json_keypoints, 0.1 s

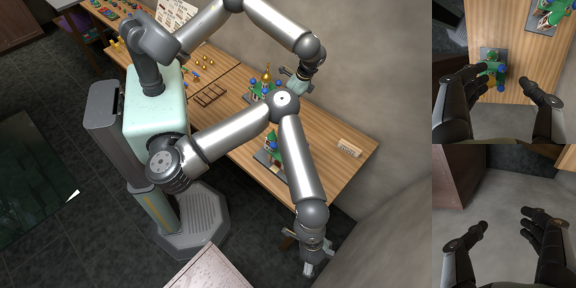R 467 -489 1004, 25 -23 -94, 67 74 0, 59, tips 0 -39 145, 23 38 146, 0 38 147, -23 38 147. L 550 74 1133, -8 11 -99, 83 56 -1, 54, tips 0 37 145, 23 -37 147, 0 -35 146, -23 -37 147. Base. Camera 177 -573 1865, 5 56 -82, 99 -16 -5
{"right": {"points": [436.0, -461.3, 1116.4, 440.0, -518.6, 1003.9, 493.1, -460.1, 1003.7], "thumb": [0.0, -38.9, 144.7], "index": [23.0, 37.9, 146.5], "middle": [0.0, 37.8, 146.9], "ring": [-23.0, 37.8, 146.6]}, "left": {"points": [559.7, 60.8, 1251.8, 580.5, 94.6, 1132.7, 519.0, 53.5, 1133.3], "thumb": [0.0, 36.6, 145.1], "index": [23.0, -37.1, 146.5], "middle": [0.0, -35.1, 146.3], "ring": [-23.0, -37.2, 146.5]}, "base": [0.0, 0.0, 0.000]}

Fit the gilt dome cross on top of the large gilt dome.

{"right": {"points": [436.0, -461.6, 1116.4, 439.8, -518.8, 1003.8, 493.2, -460.0, 1003.7], "thumb": [0.0, -39.3, 144.7], "index": [23.0, 38.2, 146.5], "middle": [0.0, 38.3, 146.1], "ring": [-23.0, 38.1, 146.6]}, "left": {"points": [560.5, 95.9, 1252.0, 581.6, 130.6, 1133.0, 519.0, 88.8, 1133.5], "thumb": [0.0, 37.4, 145.1], "index": [23.0, -35.9, 146.5], "middle": [0.0, -36.1, 146.3], "ring": [-23.0, -36.0, 146.5]}, "base": [-0.2, -0.1, 0.000]}
